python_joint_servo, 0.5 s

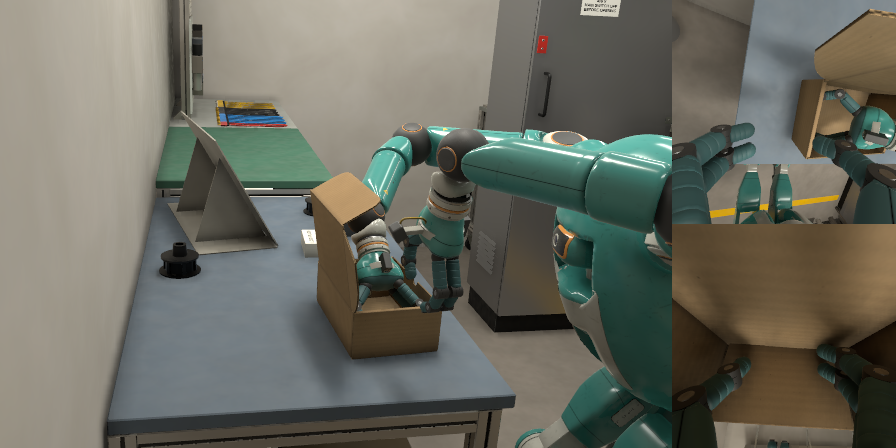R joints 111 49 -91 94 -46 35 24, 491 89 30, -14 75 -65, -96 -26 -10, 72, tips 0 -45 145, 12 43 146, -12 45 146. L joints 129 89 -88 118 -67 72 -18, 471 196 156, 11 -27 -96, 28 -92 29, 58, tips 0 38 137, 12 -38 138, -12 -37 138. Torso joints 371. Base. Camera 696 1137 566, -9 -95 -31, -100 8 5
right.servo_j([1.945, 0.850, -1.589, 1.639, -0.809, 0.610, 0.417])
right.gripper.move(0.072)
right.move_thumb(0.000, -0.045, 0.145)
right.move_index(0.012, 0.043, 0.146)
right.move_middle(-0.012, 0.045, 0.146)
left.servo_j([2.258, 1.547, -1.530, 2.051, -1.167, 1.250, -0.313])
left.gripper.move(0.058)
left.move_thumb(0.000, 0.038, 0.137)
left.move_index(0.012, -0.038, 0.138)
left.move_middle(-0.012, -0.037, 0.138)
torso.move(0.371)
base.move(0.000, 0.000, 0.000)

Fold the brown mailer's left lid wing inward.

right.servo_j([1.939, 0.841, -1.612, 1.649, -0.838, 0.569, 0.423])
right.gripper.move(0.075)
right.move_index(0.012, 0.055, 0.147)
right.move_middle(-0.012, 0.037, 0.146)
left.servo_j([2.141, 1.687, -1.571, 1.807, -0.913, 1.023, -0.743])
left.gripper.move(0.061)
left.move_thumb(0.000, 0.040, 0.137)
left.move_index(0.012, -0.038, 0.139)
left.move_middle(-0.012, -0.038, 0.139)
